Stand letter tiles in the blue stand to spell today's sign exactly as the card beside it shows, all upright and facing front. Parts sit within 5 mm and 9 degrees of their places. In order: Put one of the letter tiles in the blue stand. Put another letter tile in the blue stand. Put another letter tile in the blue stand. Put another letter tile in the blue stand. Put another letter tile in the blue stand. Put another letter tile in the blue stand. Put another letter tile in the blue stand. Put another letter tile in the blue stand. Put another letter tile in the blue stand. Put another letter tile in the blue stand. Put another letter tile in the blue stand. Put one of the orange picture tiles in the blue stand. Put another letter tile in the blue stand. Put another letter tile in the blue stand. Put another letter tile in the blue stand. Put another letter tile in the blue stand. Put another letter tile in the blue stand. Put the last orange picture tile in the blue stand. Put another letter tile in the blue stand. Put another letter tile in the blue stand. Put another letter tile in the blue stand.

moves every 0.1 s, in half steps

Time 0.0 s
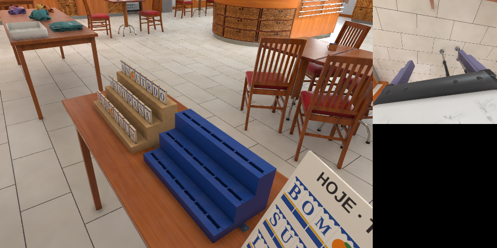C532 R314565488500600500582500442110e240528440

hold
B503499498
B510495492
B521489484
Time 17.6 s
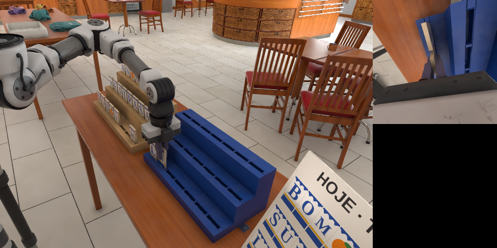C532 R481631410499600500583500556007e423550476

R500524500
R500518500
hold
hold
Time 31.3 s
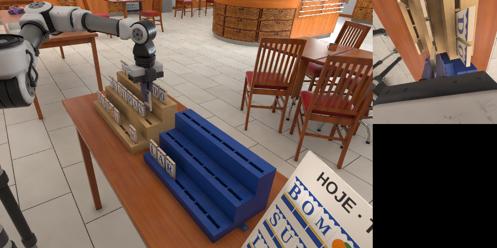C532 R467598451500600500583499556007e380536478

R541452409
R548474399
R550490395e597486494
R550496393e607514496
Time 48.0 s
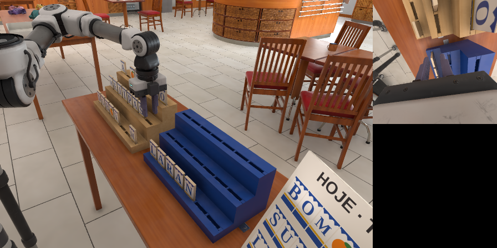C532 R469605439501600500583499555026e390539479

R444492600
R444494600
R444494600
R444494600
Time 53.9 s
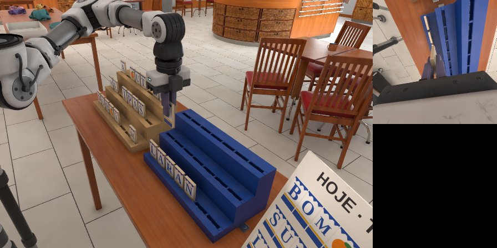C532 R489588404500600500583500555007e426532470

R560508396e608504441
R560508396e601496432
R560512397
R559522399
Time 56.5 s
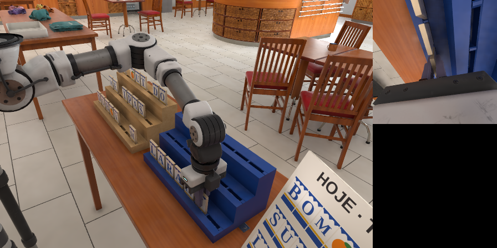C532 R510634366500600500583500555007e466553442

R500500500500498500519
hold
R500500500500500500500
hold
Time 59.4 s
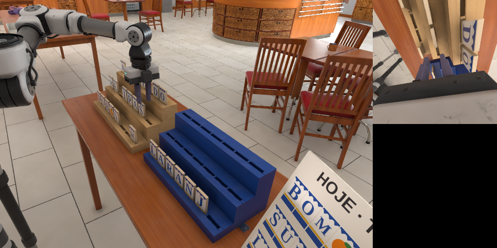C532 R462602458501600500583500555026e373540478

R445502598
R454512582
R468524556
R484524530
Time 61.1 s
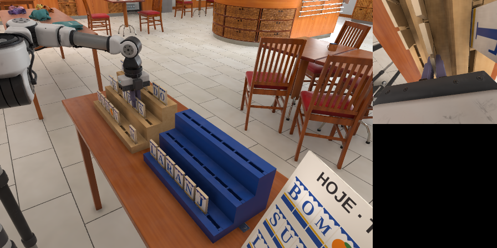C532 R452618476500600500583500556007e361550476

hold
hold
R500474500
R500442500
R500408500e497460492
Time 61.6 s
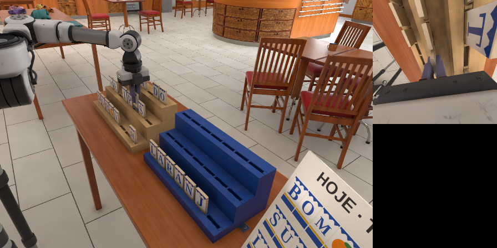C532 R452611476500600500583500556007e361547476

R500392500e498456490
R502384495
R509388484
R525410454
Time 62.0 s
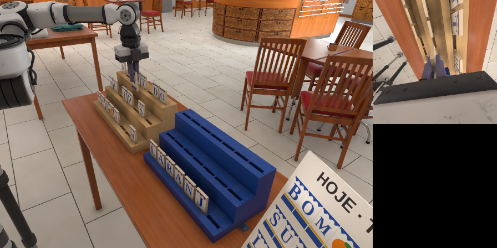C532 R453588474500600500583500556007e362537474

R543440425
R554472404
R558492397
R559502395
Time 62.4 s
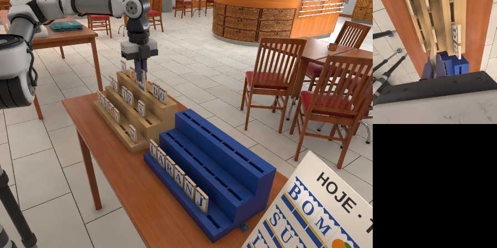C532 R464583454500600501583500556007e373530474

R559506395e589494512
R559510395e599512514
R559510395e605508506
R560508397e607500496
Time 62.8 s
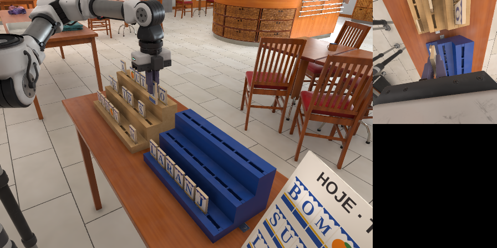C532 R475585433500600501583500556007e393530476

R558508397e615514493
R559510395e616518487
R559510395e615504473
R559508395
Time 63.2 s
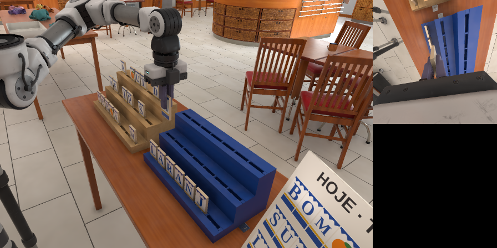C532 R487586411500600500583500556007e417531473

R559506395
R558508397
R558508397e608524446
R558508397e606534440
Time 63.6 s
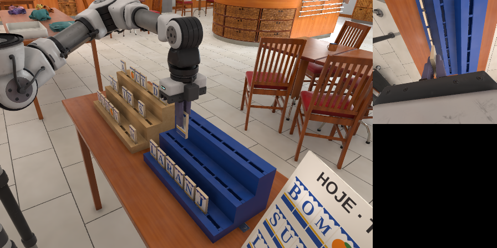C532 R498588390500600500583500556007e439531462

R559510395
R558512397
R558514397
R557524398
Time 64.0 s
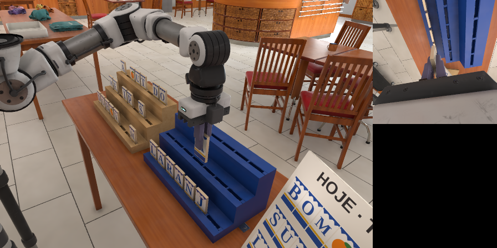C532 R510591369500600500583500556007e458534446

R554538406
R542566427
R528590453
R514608480
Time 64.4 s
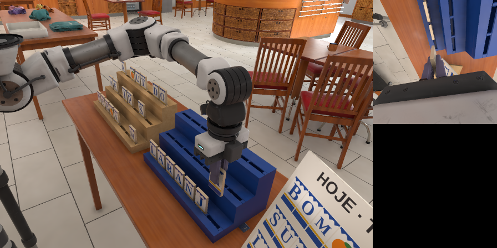C532 R518605355500600500583500556007e469540432

R504610495
R500590500
R500564500
R500532500
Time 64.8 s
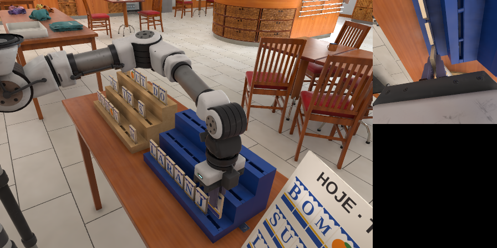C532 R518622355500600500583500556007e471549432

hold
hold
hold
hold
R500526500
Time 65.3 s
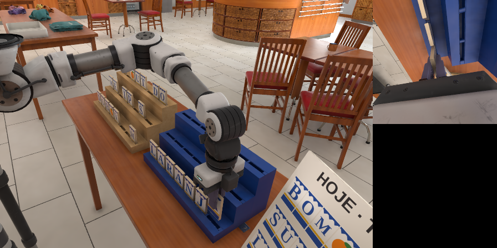C532 R518622355500600500583500556007e471550432

R502548501
R500554500
R499538502
R499526502
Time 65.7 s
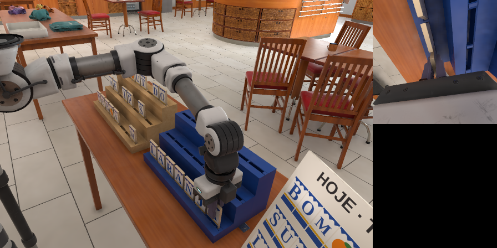C532 R518632355500600500583500556007e472554431

R500518500
hold
R500502500
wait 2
R500502500500500500519
hold
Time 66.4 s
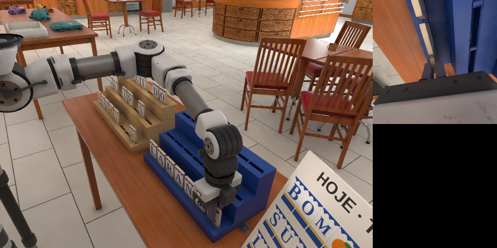C532 R518634355500600500583500556007e472555431

hold
hold
R500500500
hold
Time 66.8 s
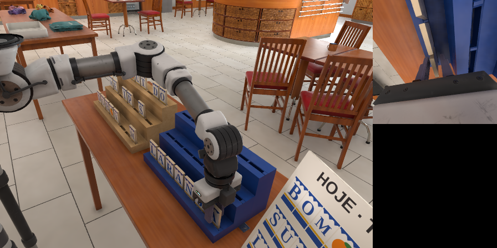C532 R518634355500600500583500556026e472555431

R500484500
R502460501
R496432509
R487414523
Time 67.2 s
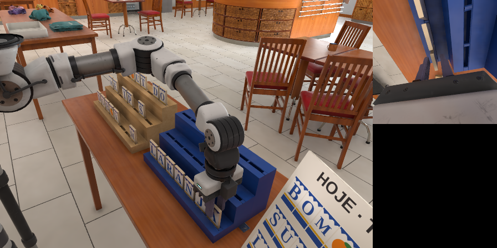C532 R518627356500600500583500556026e471552432

R474416548
R461434572
R450456591
R447472599
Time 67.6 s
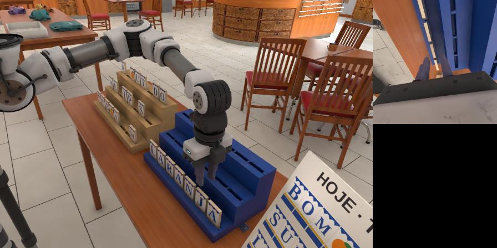C532 R511613369501600500583499556026e462543445

R445482602
R443488602e415496582
R443488602
R445488602
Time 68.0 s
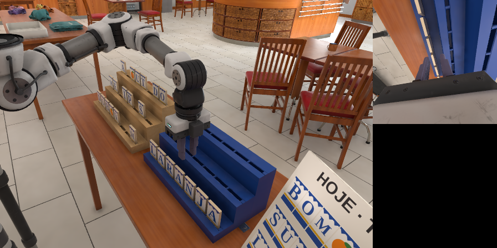C532 R499609389501600500583499556026e445541462

R445488602
R443488602
R443488602
R445488602
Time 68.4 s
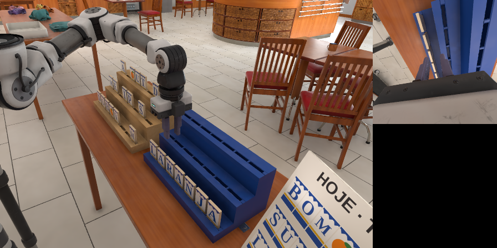C532 R488607410501600500583499555026e423540473

R445488602
R445486602
R443486602
R443488602
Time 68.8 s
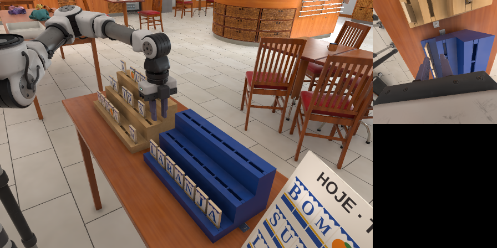C532 R477604431501600500583500555026e400540479

R445490602
R445490602
R446494601
R445502598
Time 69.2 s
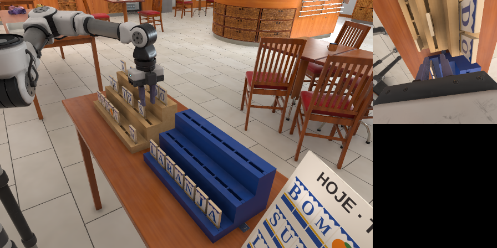C532 R466602452500600500583500555026e379542479

R454512582
R470524557
R484524530
hold
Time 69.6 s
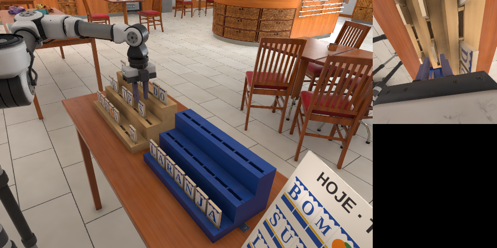C532 R459606464500600500583500556026e369545478

R498504504
hold
hold
R501526498
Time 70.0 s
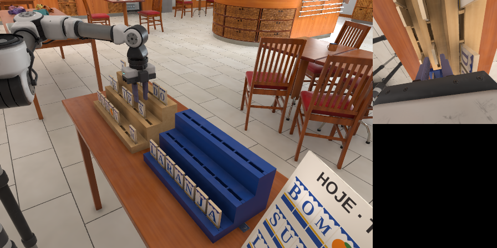C532 R459606465500600500583500556026e369545478

R501550498
R501560498
R501550498500502500474
R501532498
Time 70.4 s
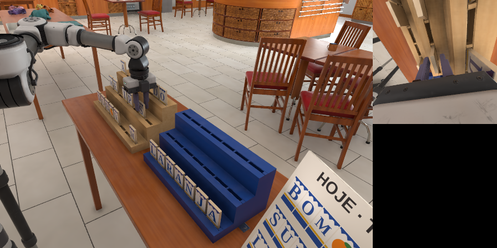C532 R459617465500600500583500555026e370550479

R500514500
Re497510501
hold
R500500500
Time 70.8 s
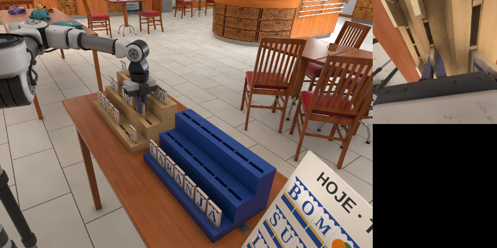C532 R459618465500600500584500555007e370552479

hold
hold
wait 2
R500476500
R500448500
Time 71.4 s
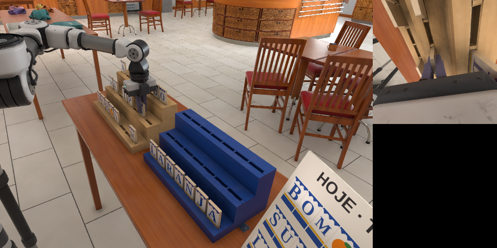C532 R459617465500600500584500555007e370551479

R501418498
R508406493
R527416468500498500500
R551442442
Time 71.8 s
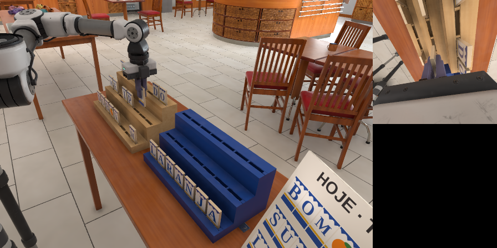C532 R461600462500600500583499555007e371542478

R565474424
R570496418
R571512416
R571520416
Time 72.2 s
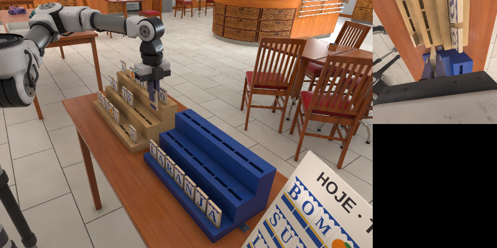C532 R475598446500600501583500556007e390538479

R567528420
R561534429
R543538449
R524536471
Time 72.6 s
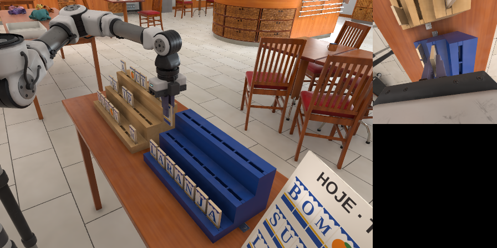C532 R486604432500600500583500556007e409539478

R509522489
hold
hold
hold
R500500500
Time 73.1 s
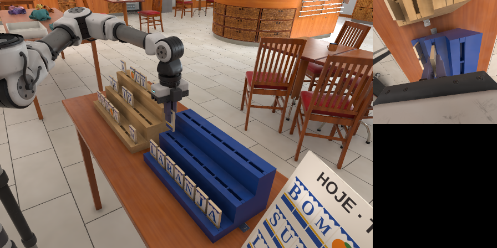C532 R488607430500600500583500556007e410541478

R500504500
R501526498
R503548499
R503552499
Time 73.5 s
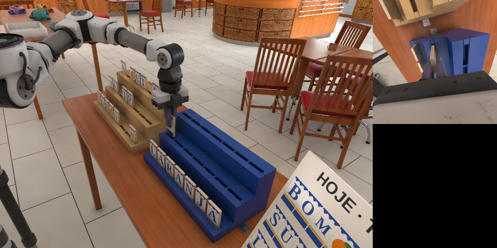C532 R488613430500600500583500556007e411543478

R500538500
R498526499
R499518502
R499510502
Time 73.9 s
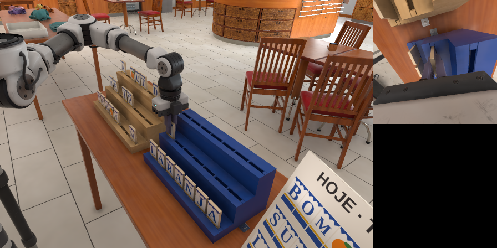C532 R488618430500600500583500555007e412546478

hold
R500502500
hold
hold
R500502500500500500519
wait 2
